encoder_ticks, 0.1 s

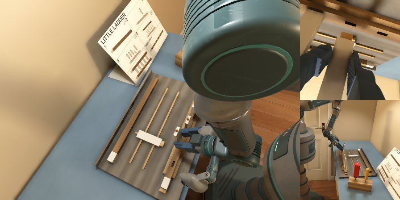R joints -35 64 140 15 -67 8, 419 199 128, 67 18 -72, -26 96 0, 33. Torso joints 415. Base. Camera 301 381 800, 41 -32 -85, -75 -66 -11
1653,2773,3640,2214,1285,2143,33,415,0,0,2048

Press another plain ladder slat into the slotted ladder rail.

1628,2860,3631,2240,1135,2165,20,415,0,0,2048
